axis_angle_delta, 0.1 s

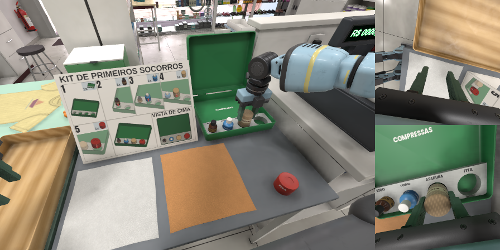R 598 -372 870, 0 0 -100, -2 -100 0, 47. L 427 298 980, 0 0 -100, 100 1 0, 40. Base. Head -15 45. Camera 197 -21 1300, 68 -18 -71, -26 -97 0

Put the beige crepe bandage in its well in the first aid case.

right position: 0.0 0.0 -0.5; gripper: 4.1
left position: 0.0 0.0 0.0
base: 0.0 0.0 0.0
